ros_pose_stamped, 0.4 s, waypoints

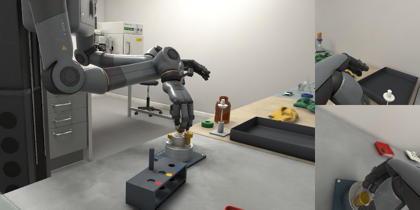R 453 -161 103, 1 0 -100, 30 -96 0, 34, tips 14 21 123, 26 71 124, 6 72 124, -13 40 63. L 542 152 215, 43 -64 -64, -90 -29 -32, 96, tips 17 13 122, 29 -106 123, 6 -107 125, -18 -107 121. Base. Camera 342 -971 337, 4 98 -21, 100 -3 4
right_pose: {position: {x: 0.4529, y: -0.1606, z: 0.1031}, orientation: {x: 0.989, y: 0.150, z: 0.003, w: 0.001}}
right_gripper: {position: 0.0336}
right_thumb: {thumb_x: 0.0141, thumb_y: 0.0213, thumb_z: 0.1228}
right_index: {index_x: 0.0257, index_y: 0.0710, index_z: 0.1240}
right_middle: {middle_x: 0.0056, middle_y: 0.0720, middle_z: 0.1245}
right_ring: {ring_x: -0.0132, ring_y: 0.0399, ring_z: 0.0627}
left_pose: {position: {x: 0.5418, y: 0.1524, z: 0.2153}, orientation: {x: 0.689, y: -0.586, z: 0.411, w: 0.115}}
left_gripper: {position: 0.0960}
left_thumb: {thumb_x: 0.0168, thumb_y: 0.0126, thumb_z: 0.1220}
left_index: {index_x: 0.0291, index_y: -0.1060, index_z: 0.1235}
left_middle: {middle_x: 0.0056, middle_y: -0.1069, middle_z: 0.1246}
left_ring: {ring_x: -0.0180, ring_y: -0.1070, ring_z: 0.1210}
base: {forward: 0.0000, left: 0.0000, turn_left: 0.000}

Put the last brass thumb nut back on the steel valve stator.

right_pose: {position: {x: 0.4512, y: -0.1611, z: 0.1162}, orientation: {x: 0.883, y: 0.470, z: 0.003, w: 0.001}}
right_thumb: {thumb_x: 0.0169, thumb_y: 0.0218, thumb_z: 0.1233}
right_index: {index_x: 0.0255, index_y: 0.0719, index_z: 0.1246}
right_middle: {middle_x: 0.0056, middle_y: 0.0726, middle_z: 0.1245}
right_ring: {ring_x: -0.0132, ring_y: 0.0399, ring_z: 0.0667}
left_pose: {position: {x: 0.5414, y: 0.1520, z: 0.2157}, orientation: {x: 0.689, y: -0.586, z: 0.411, w: 0.114}}
